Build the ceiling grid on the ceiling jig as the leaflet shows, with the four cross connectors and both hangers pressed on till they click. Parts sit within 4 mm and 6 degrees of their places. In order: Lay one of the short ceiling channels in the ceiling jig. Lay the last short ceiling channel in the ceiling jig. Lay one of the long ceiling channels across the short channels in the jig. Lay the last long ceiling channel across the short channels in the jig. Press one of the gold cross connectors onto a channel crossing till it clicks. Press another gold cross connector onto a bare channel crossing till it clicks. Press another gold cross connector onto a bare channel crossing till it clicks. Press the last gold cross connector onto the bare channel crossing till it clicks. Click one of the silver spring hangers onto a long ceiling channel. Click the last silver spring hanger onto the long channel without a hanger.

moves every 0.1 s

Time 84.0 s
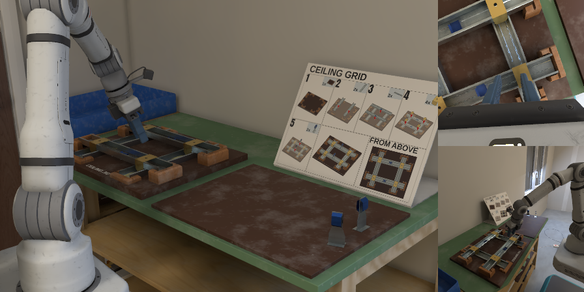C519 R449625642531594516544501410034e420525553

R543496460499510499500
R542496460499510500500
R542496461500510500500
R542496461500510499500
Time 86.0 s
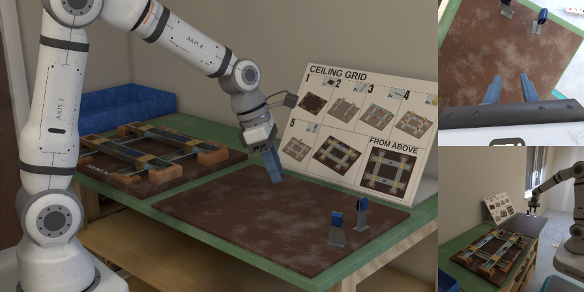C519 R532622557534594493477501403034e437523531

R544503461499510500500
R543503461499510499500
R540504464500509499500
R535505469500508499500
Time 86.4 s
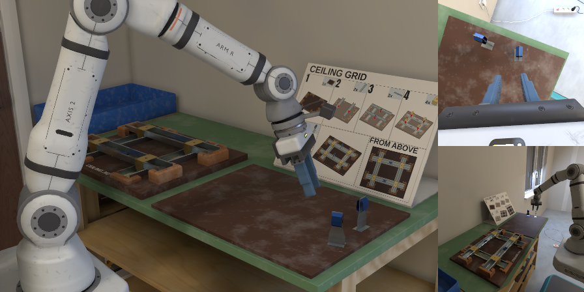C519 R548624541533594488464501407034e449526530

R527506476499506500500
R518505484499504500500
R509503492
hold
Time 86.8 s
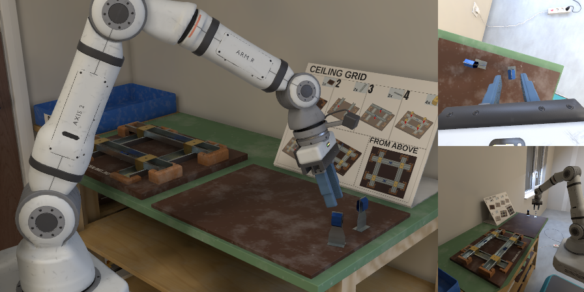C519 R556626533532594486458500409034e456529529

hold
hold
R504507499
R507515498500501499500
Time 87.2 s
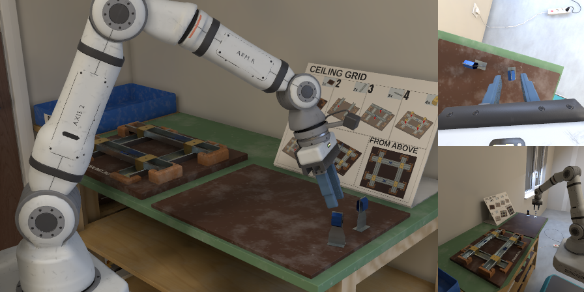C519 R556626533532594485458500409034e456529529

R506522498
R502523499
R499520499
R500516500500500500466
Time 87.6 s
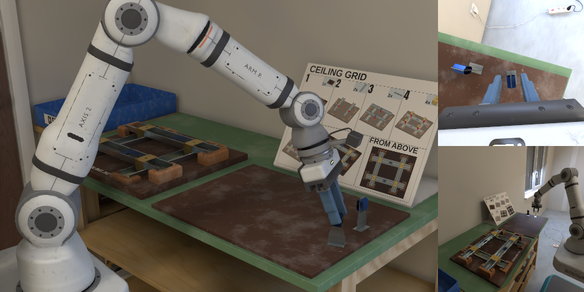C519 R558635532533593485457501410034e461531529

R500509500
R500504500
R500501500
hold
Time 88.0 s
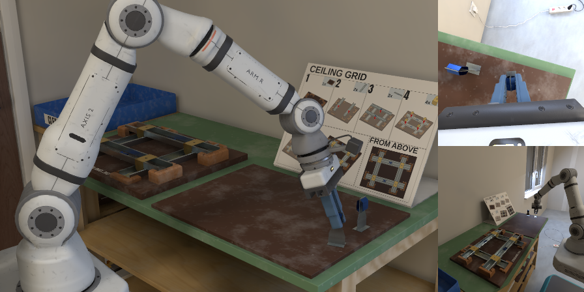C519 R558638532533593485457501410014e463532530

hold
hold
hold
R499488501500499500500
R496476504500498500500
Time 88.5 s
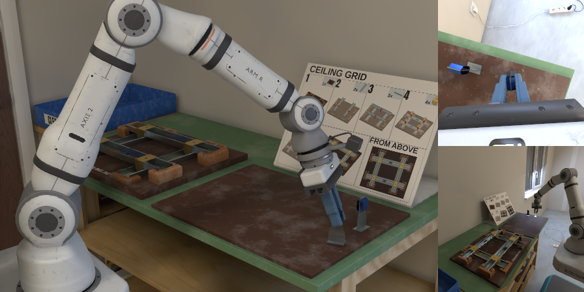C519 R558635533533593485458500409014e462532530

R483472516500495500500
R469477528500491500500
R461483536500489500500
R459486538500489500500
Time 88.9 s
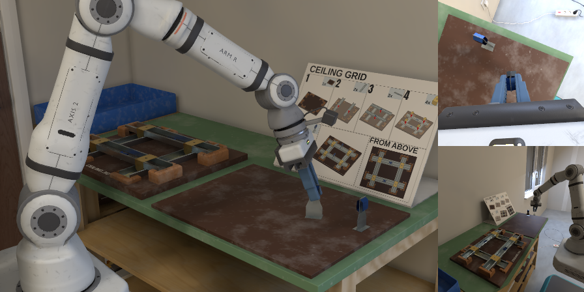C519 R546626545535593489469500405014e449526531

R459490539500489501500
R458492539500489501500
R457494539500489500500
R457494539500489500500
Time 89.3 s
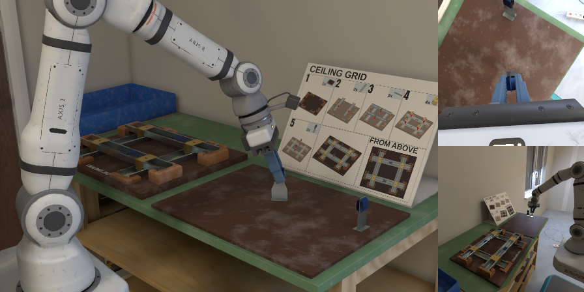C519 R529623561536593494484500401014e437523531

R458494539500489501500
R458495539501489501500
R458496540501488501500
R457496540501488500500
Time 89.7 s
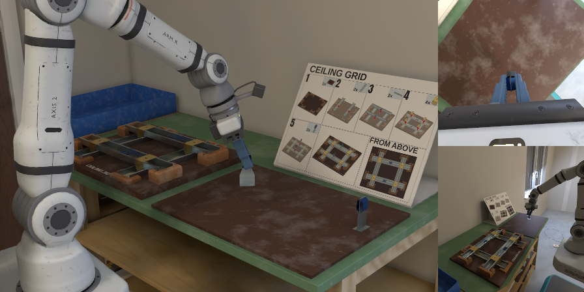C519 R513621578536593500500500400014e427521530

R457497540500489501500
R457497540500489501500
R458498540500489501500
R457498539501489500500
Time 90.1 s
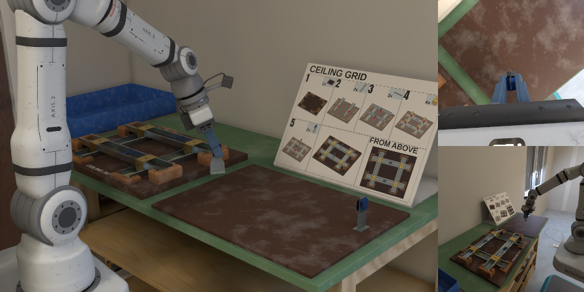C519 R496620595536593505516500401014e423521530

R457498539500489500500
R457498540500488501500
R458499541500488501500
R457499540501489501500
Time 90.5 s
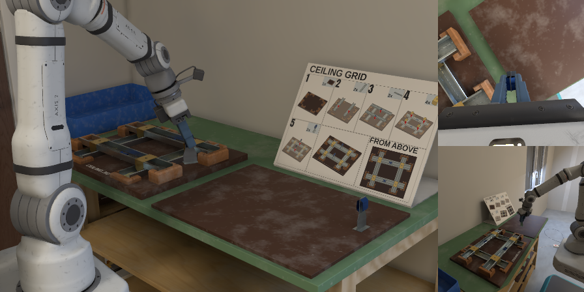C519 R479619612535593511531499405014e421521532

R457499540501489501500
R457500540500489500500
R457501541500489500500
R457501541500488501500
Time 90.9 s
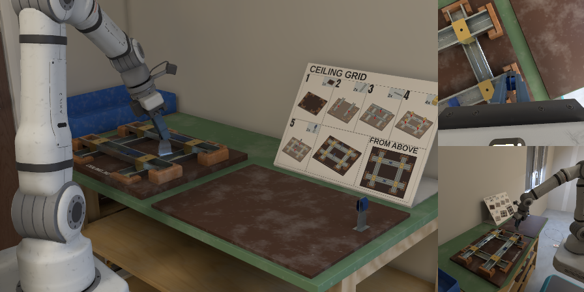C519 R462619629533593516545499411014e421522539

R457501540501488501500
R457502540501489500500
R456503540500489500500
R457504539500489501500
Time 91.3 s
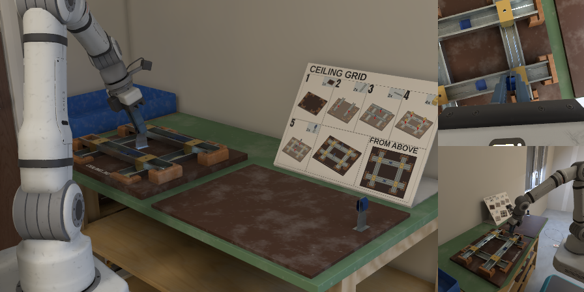C519 R445620645530593521559499419014e419524549

R461505537500489501500
R465505532501491500500
R473506525501493500500
R482505517501495501500
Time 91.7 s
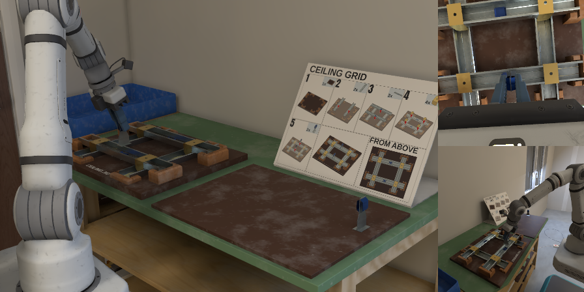C519 R432622658527593524568499427014e416527559

R492503508500497501500
hold
hold
R500500500
R500501500
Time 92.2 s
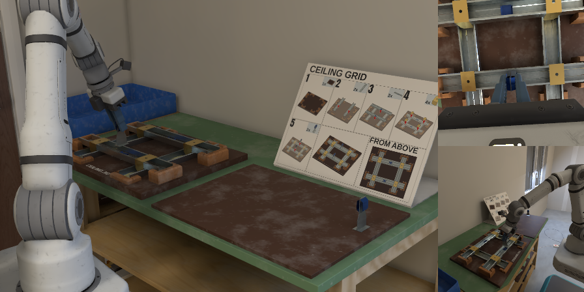C519 R431623659526593525569500428014e415528561

R500505500
R500510500501500501500
R500513500
R500513500
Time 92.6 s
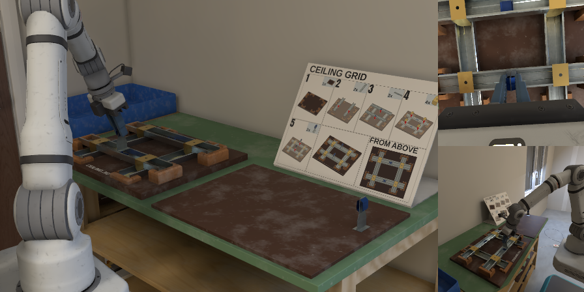C519 R431627659525593526569501428014e416528562

R500513500
R500514500
R501514500
R501513501
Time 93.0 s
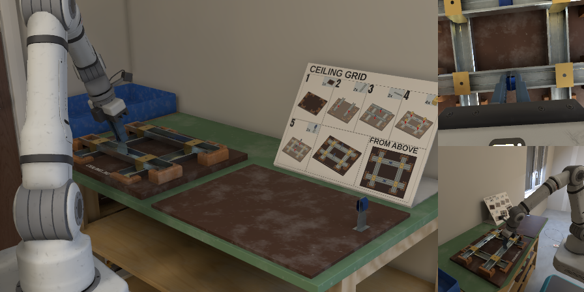C519 R431630659525593526569501428014e416529564

R501513501
hold
R501508501
R500503500
R500499500
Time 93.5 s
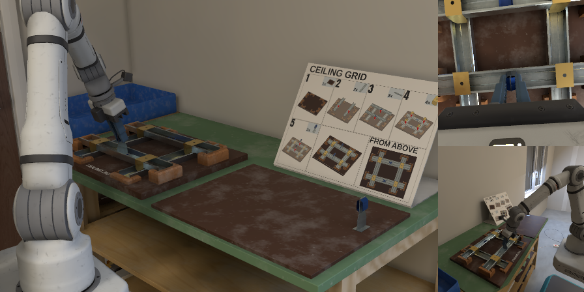C519 R431630659525593526569501428014e416529564

R500496500
R500495500
hold
hold
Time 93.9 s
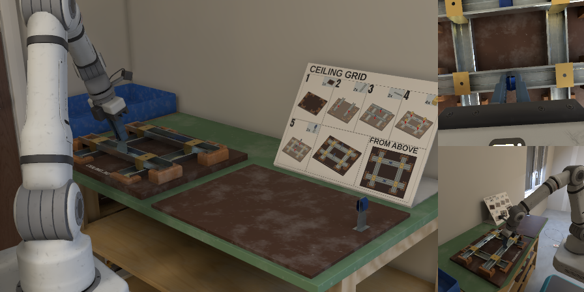C519 R431629659525593526569501428014e416529564

hold
R500501500500500500512
R500503500500500500520
hold
hold
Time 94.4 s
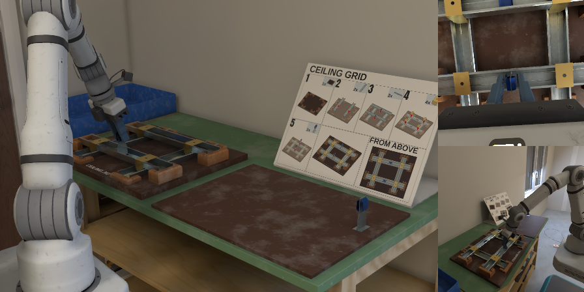C519 R431630659525593526569501428028e416529564

hold
R500498500
R500487500
R502475498
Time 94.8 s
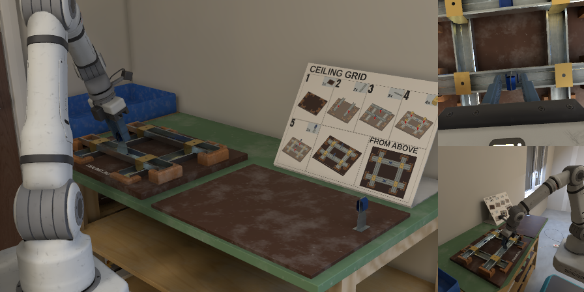C519 R431628659525593525569501428034e416529563

R515469489
R529472479
R541481471
R545489468
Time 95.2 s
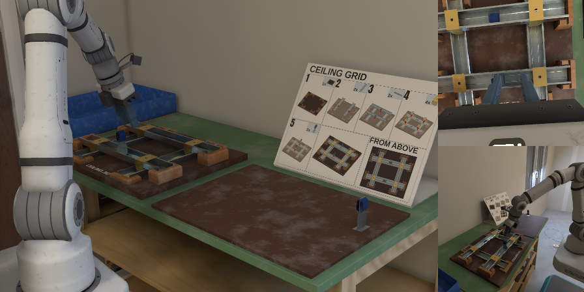C519 R441618651525593526569501428034e418525552

R547494466
R548496466
R548497466
R548498466
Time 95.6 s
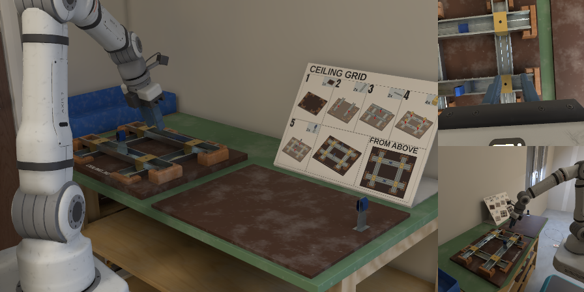C519 R460616637525593526569501428034e421522541

R547498466
R547499465
R548500466
R548500466
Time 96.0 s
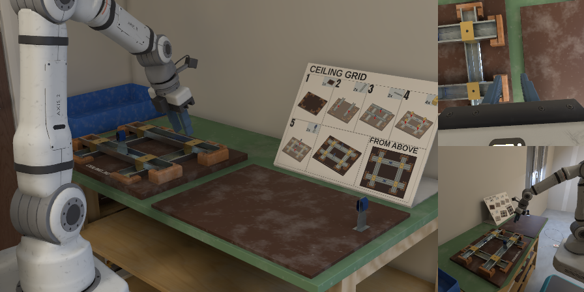C519 R479615622525593526569501428034e422521534

R548501466
R548501466500500498500
R548502466
R548502466
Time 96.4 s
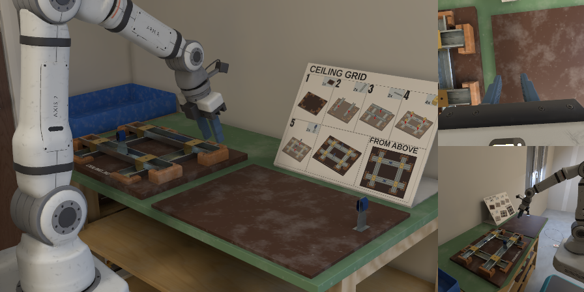C519 R498616607526593526570501428034e425521532

R548502466
R548503466
R548503466
R548503467
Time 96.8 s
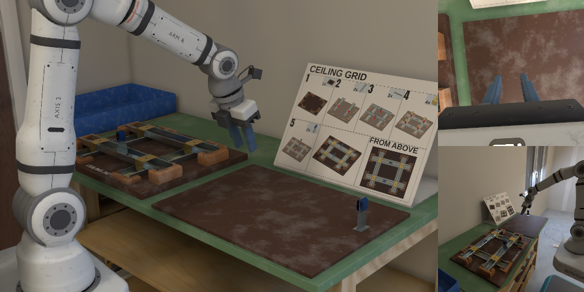C519 R517617592526593526570500428034e431522532

R548504466
R548505466
R548505466
R548505467
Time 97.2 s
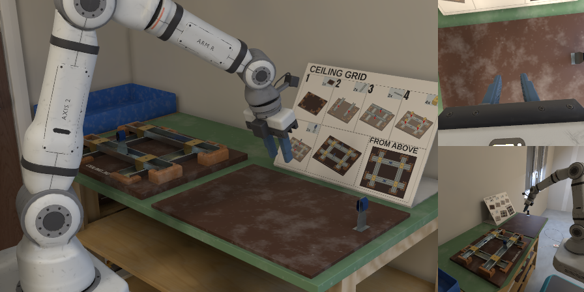C519 R536619577526593526570500428034e442524533

R548505466
R548506466
R547508466
R547508467
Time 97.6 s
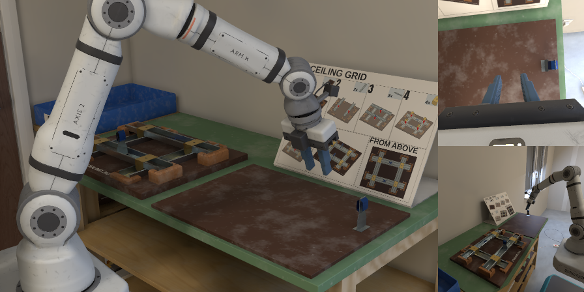C519 R555621563526593525570500428034e456529531

R543509469500501499500
R539509472
R529508479
R520507486
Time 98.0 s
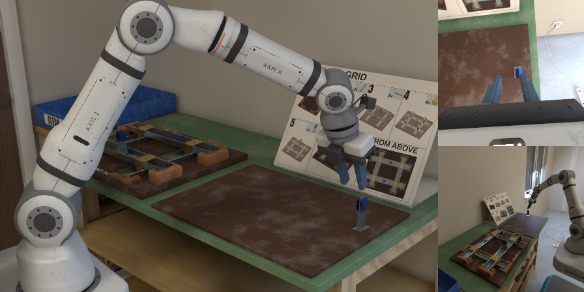C519 R570625551527593525569500428034e469535528

R509504493
hold
hold
hold
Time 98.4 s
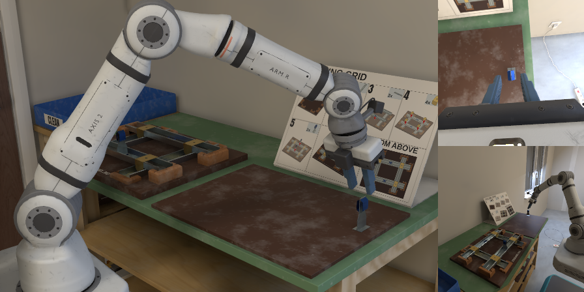C519 R572626549527593525569499428034e471537527

hold
R503507503
R505515506499499500500
R505522506
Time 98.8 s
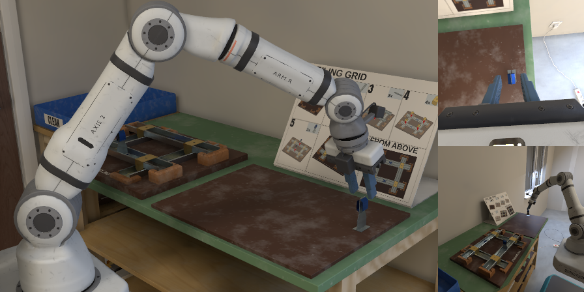C519 R574630550527593524570499428034e473538528

R502524503
R500521500
R500516499500500499466
R500509499
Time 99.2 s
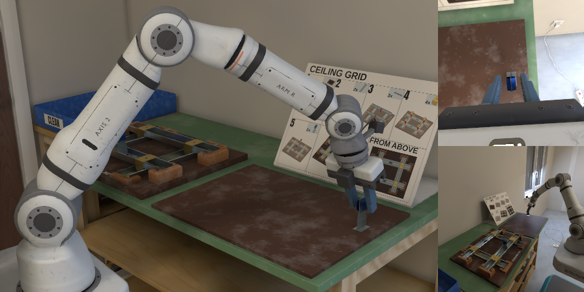C519 R574638551527593524570498428034e476540528

hold
hold
R500500500
hold
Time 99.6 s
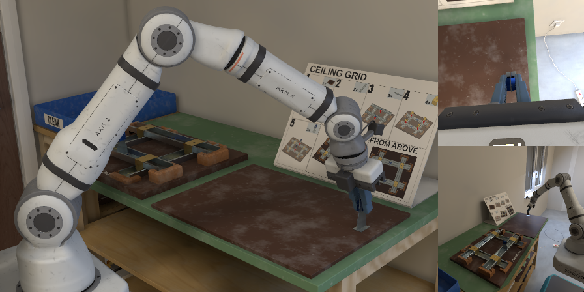C519 R574638551528593524570498428014e476541528

hold
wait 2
R499488501
R496476505
R485471517
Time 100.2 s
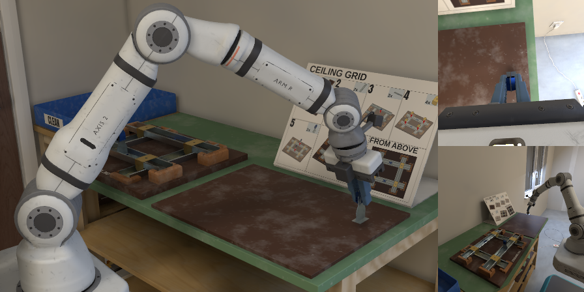C519 R573632552528593524570498428014e474539529

R473477531
R464483540500500501500
R462487542
R463490542
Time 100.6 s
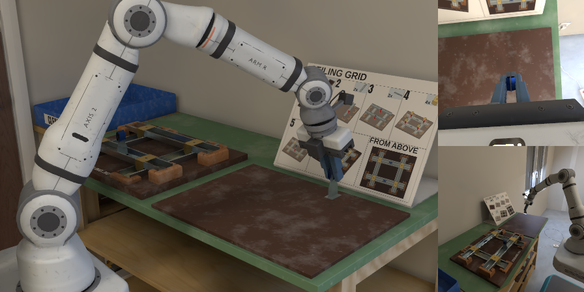C519 R559626568527593524569498428014e463533533

R463492543
R462493543
R462493543
R462494543
